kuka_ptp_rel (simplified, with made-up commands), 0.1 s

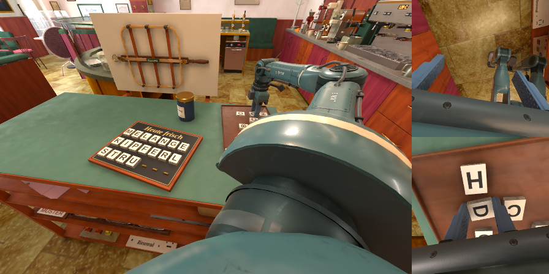R joints 64 99 -75 62 -81 82 105, 255 -732 21, 0 0 -100, -62 79 0, 37. L joints 4 111 16 124 119 -94 37, 309 349 190, 0 0 -100, 0 -100 0, 110. Torso joints 266. Base. Head -55 40. Camera 78 -70 412, 44 -63 -64, -82 -57 0

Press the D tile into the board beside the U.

R: PTP_REL {A1 0.31, A2 0.04, A3 1.47, A4 0.07, A5 -0.87, A6 1.58, A7 -0.30}
R: GRIP(27.1)
L: PTP_REL {A1 -0.07, A2 0.06, A3 0.04, A4 -0.01, A5 0.03, A6 0.04, A7 0.00}
